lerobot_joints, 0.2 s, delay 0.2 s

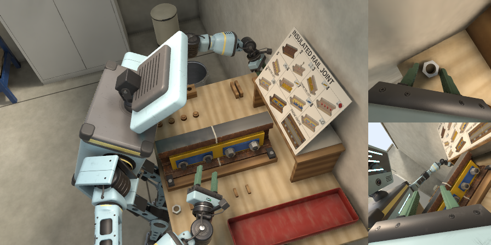R joints 129 82 -107 126 3 46 -57, 381 -179 318, 0 100 0, 77 0 -64, 53. L joints 95 63 -82 51 -70 52 -42, 613 586 21, 47 -19 -87, -36 -93 1, 54. Torso joints 408. Base. Camera 486 -703 1316, -17 58 -79, 99 13 -12
{"right_j1.pos": 128.5, "right_j2.pos": 81.8, "right_j3.pos": -107.0, "right_j4.pos": 125.7, "right_j5.pos": 3.2, "right_j6.pos": 46.5, "right_j7.pos": -57.4, "right_grip.pos": 48, "left_j1.pos": 95.1, "left_j2.pos": 62.6, "left_j3.pos": -81.6, "left_j4.pos": 51.2, "left_j5.pos": -70.2, "left_j6.pos": 51.7, "left_j7.pos": -42.3, "left_grip.pos": 49, "t1.pos": 407.9, "forward.pos": 0.0, "left.pos": 0.0, "turn_left.pos": 0.0}

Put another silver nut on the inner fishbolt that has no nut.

{"right_j1.pos": 128.5, "right_j2.pos": 81.8, "right_j3.pos": -107.0, "right_j4.pos": 125.7, "right_j5.pos": 3.2, "right_j6.pos": 46.5, "right_j7.pos": -57.4, "right_grip.pos": 48, "left_j1.pos": 95.1, "left_j2.pos": 62.7, "left_j3.pos": -81.6, "left_j4.pos": 51.5, "left_j5.pos": -70.2, "left_j6.pos": 51.6, "left_j7.pos": -42.1, "left_grip.pos": 19, "t1.pos": 407.9, "forward.pos": 0.0, "left.pos": 0.0, "turn_left.pos": 0.0}
